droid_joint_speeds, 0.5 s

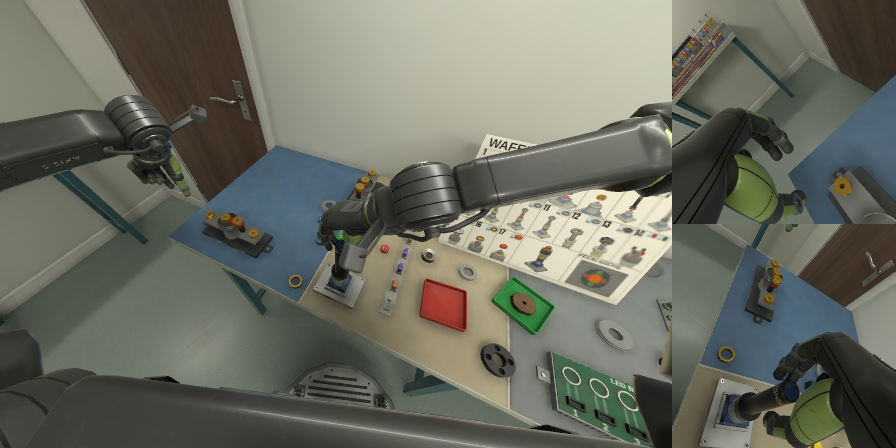R joints 112 29 -105 131 -110 51 -121, 338 23 175, -1 0 -100, 59 81 0, 34, tips 15 22 124, 24 71 125, 6 71 125, -10 40 66, -22 39 60. L joints 118 68 -119 106 -118 89 -83, 482 440 174, 0 0 -100, -51 -86 0, 41, tips 15 -19 124, 24 -74 125, 6 -75 125, -10 -40 66, -22 -39 60. Torso joints 431. Base. Head 6 50. Camera 99 10 545, 63 6 -77, 10 -99 0

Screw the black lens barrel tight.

[-0.01, 0.00, 0.00, 0.00, -0.01, 0.00, 0.00, 0.65, 0.000, 0.000, 0.000, 0.000, 0.000, 0.000, 0.000, 0.000, 0.000, 0.000, 0.000, 0.000, 0.000, 0.000, 0.000, 0.00, 0.00, 0.00, 0.00, 0.00, 0.00, 0.00, 0.58, 0.000, 0.000, 0.000, 0.000, 0.000, 0.000, 0.000, 0.000, 0.000, 0.000, 0.000, 0.000, 0.000, 0.000, 0.000, 0.000, 0.000, 0.000, 0.000, 0.00, 0.00]
